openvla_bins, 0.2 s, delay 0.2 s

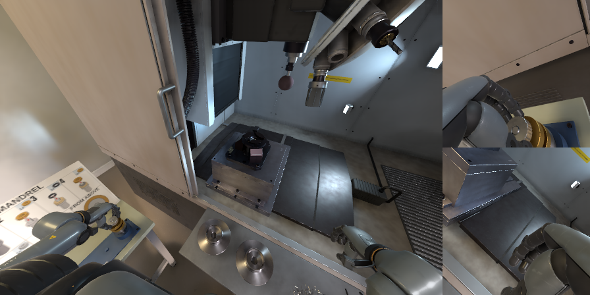R 383 325 479, 1 76 65, 34 -61 71, 30, tips 17 23 124, 26 70 125, 6 70 124, -15 71 121. L -476 319 646, 0 77 64, -3 64 -77, 31, tips 17 -22 124, 25 -68 125, 6 -70 125, -13 -41 58. Base. Head 20 40. Camera 796, 0 -77 -64

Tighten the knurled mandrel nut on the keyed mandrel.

128 128 128 128 128 128 81 128 128 128 128 128 128 128 128 128 128 128 128 128 128 128 128 151 148 43 128 128 128 128 128 128 128 128 128 128 128 128 128 128 128 128 128
